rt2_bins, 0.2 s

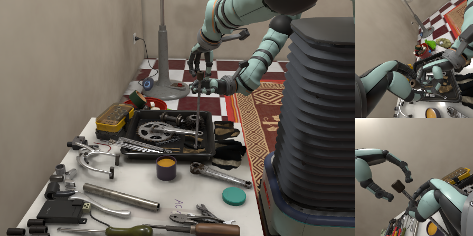R 492 80 605, 37 93 0, 93 -37 0, 0, tips 15 29 90, 16 44 91, 5 38 53. L 482 70 653, -2 1 -100, -57 82 2, 38, tips 13 -14 104, 18 -65 105, 3 -64 105. Camera 483 937 969, 7 -88 -46, -100 -8 0

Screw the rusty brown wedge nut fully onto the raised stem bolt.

0 128 128 128 128 128 128 254 128 128 128 128 128 128 128 128 128 129 129 128 128 128 209 134 128 128 128 128 128 128 128 128 128
